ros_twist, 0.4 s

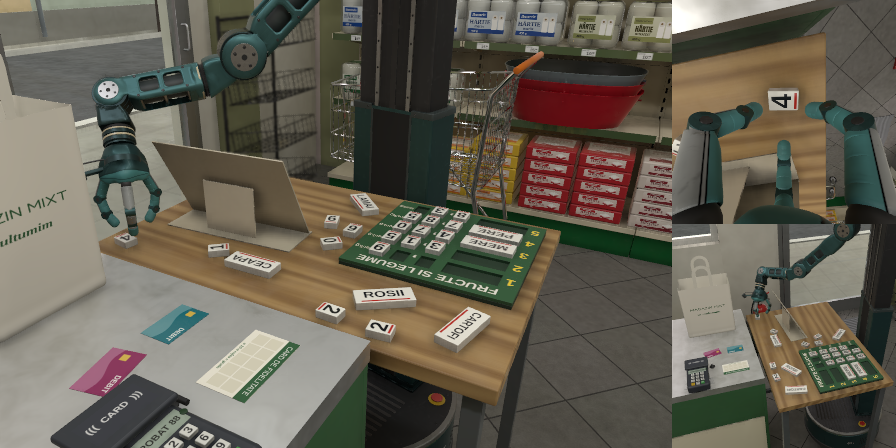R 526 -206 43, 1 0 -100, -47 -88 0, 58, tips 0 -37 152, 32 19 153, -32 19 153. Base. Camera 1018 752 500, -69 -59 -42, -65 76 0

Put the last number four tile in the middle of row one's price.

twist: {linear: {x: 0.012, y: 0.002, z: -0.033}, angular: {x: 0.00, y: 0.02, z: 0.02}}
gripper: {position: 0.058}
thumb: {thumb_x: 0.000, thumb_y: 0.000, thumb_z: 0.000}
index: {index_x: 0.000, index_y: 0.000, index_z: 0.000}
middle: {middle_x: 0.000, middle_y: 0.000, middle_z: 0.000}
cmd_vel: {linear: {x: 0.000, y: 0.000}, angular: {z: 0.000}}
